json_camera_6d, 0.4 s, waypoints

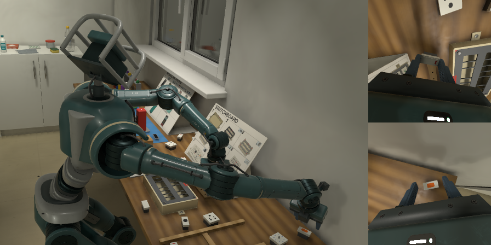R 437 348 1201, 25 65 72, 78 30 -55, 62. L 110 258 1342, -8 92 39, -100 -6 -7, 44. Base. Camera 814, 9 -92 -38
{"right": {"position": [0.437, 0.348, 1.201], "rotation": [0.569, -0.698, 0.435, 0.783, 0.299, -0.545], "gripper": 0.062}, "left": {"position": [0.110, 0.258, 1.342], "rotation": [0.035, 0.394, -0.918, -0.996, -0.063, -0.065], "gripper": 0.044}, "base": [0.000, 0.000, 0.000]}

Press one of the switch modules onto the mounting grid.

{"right": {"position": [0.437, 0.348, 1.201], "rotation": [0.564, -0.702, 0.436, 0.787, 0.295, -0.542], "gripper": 0.062}, "left": {"position": [0.072, 0.229, 1.351], "rotation": [-0.652, 0.241, -0.719, -0.753, -0.315, 0.577], "gripper": 0.033}, "base": [0.000, 0.000, 0.000]}
